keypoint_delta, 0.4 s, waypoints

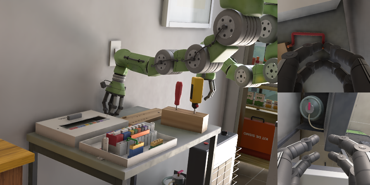R 362 391 1863, 0 100 0, 90 0 -44, 14, tips 19 -15 146, 18 15 147, -18 15 147, -18 -16 147. L -94 454 1629, -17 97 -15, -64 0 77, 0, tips 18 6 146, 18 -9 147, -18 -6 146, -18 5 145. Base. Camera 1313, 2 21 98, 100 -8 0

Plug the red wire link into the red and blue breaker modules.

R500500500504500498496500502t500500500i500499500m500500500r500500500 L500476500501500500501500500t500492496i500513495m500509496r500490496 B500500500
